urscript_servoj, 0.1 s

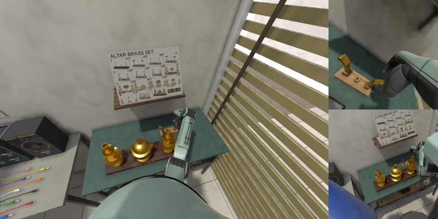R joints 30 27 75 22 -71 -36, 694 -255 140, 4 1 -100, 100 7 4, 25, tips 20 25 149, 20 87 150, 8 52 89, -13 48 80. Torso joints 756. Base. Head -12 46. Camera 109 -17 936, 67 -15 -72, -21 -98 0
servoj([0.5316, 0.4786, 1.3144, 0.3921, -1.2308, -0.6277])
rq_move(200)
set_thumb([0.020, 0.025, 0.149])
set_index([0.020, 0.087, 0.150])
set_middle([0.008, 0.052, 0.089])
set_ring([-0.013, 0.048, 0.080])
set_torso([0.756])
set_base([0.000, 0.000, 0.0000])
set_head([-0.2149, 0.8098])

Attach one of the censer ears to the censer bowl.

servoj([0.5323, 0.4751, 1.2710, 0.4021, -1.1835, -0.6490])
rq_move(216)
set_thumb([0.019, 0.030, 0.149])
set_index([0.020, 0.082, 0.150])
set_ring([-0.013, 0.048, 0.079])
set_base([0.000, 0.000, -0.0002])
